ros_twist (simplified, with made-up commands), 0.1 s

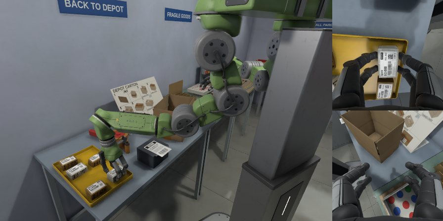R 580 -259 225, 6 71 -70, 100 -9 0, 80, tips 19 -48 147, 18 48 147, -18 48 147, -18 -48 146. L 273 482 38, -7 -10 -99, -91 -41 10, 40, tips 18 28 146, 18 -28 146, -18 -28 146, -18 28 147. Base. Camera -355 609 614, 79 -46 -41, -49 -87 3

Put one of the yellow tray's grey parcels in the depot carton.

right_twist: {linear: {x: 0.000, y: 0.000, z: 0.000}, angular: {x: 0.00, y: 0.00, z: 0.00}}
right_gripper: {position: 0.080}
right_thumb: {thumb_x: 0.000, thumb_y: 0.000, thumb_z: 0.000}
right_index: {index_x: 0.000, index_y: 0.000, index_z: 0.000}
right_middle: {middle_x: 0.000, middle_y: 0.000, middle_z: 0.000}
right_ring: {ring_x: 0.000, ring_y: 0.000, ring_z: 0.000}
left_twist: {linear: {x: 0.101, y: -0.027, z: 0.219}, angular: {x: 0.04, y: -0.07, z: 0.10}}
left_gripper: {position: 0.025}
left_thumb: {thumb_x: 0.000, thumb_y: 0.000, thumb_z: 0.000}
left_index: {index_x: 0.000, index_y: 0.000, index_z: 0.000}
left_middle: {middle_x: 0.000, middle_y: 0.000, middle_z: 0.000}
left_ring: {ring_x: 0.000, ring_y: 0.000, ring_z: 0.000}
cmd_vel: {linear: {x: 0.000, y: 0.000}, angular: {z: 0.00}}
